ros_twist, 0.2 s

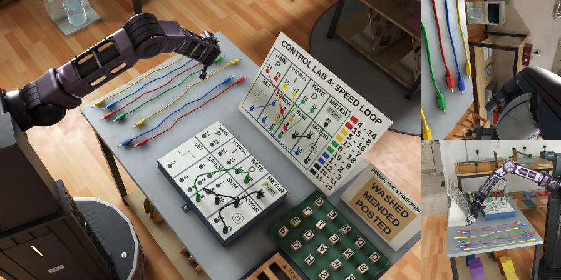R 249 -713 117, 22 -70 -68, 93 37 -7, 13, tips 13 22 104, 13 58 105, 5 36 62, -8 34 55, -18 34 49. Base. Camera -690 -292 1170, 49 -21 -85, -39 -92 1

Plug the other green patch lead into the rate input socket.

twist: {linear: {x: 0.116, y: -0.068, z: -0.143}, angular: {x: -0.04, y: -0.14, z: -0.14}}
gripper: {position: 0.013}
thumb: {thumb_x: 0.000, thumb_y: 0.000, thumb_z: 0.000}
index: {index_x: 0.000, index_y: 0.000, index_z: 0.000}
middle: {middle_x: 0.000, middle_y: 0.000, middle_z: 0.000}
ring: {ring_x: 0.000, ring_y: 0.000, ring_z: 0.000}
little: {little_x: 0.000, little_y: 0.000, little_z: 0.000}
cmd_vel: {linear: {x: 0.000, y: 0.000}, angular: {z: 0.00}}
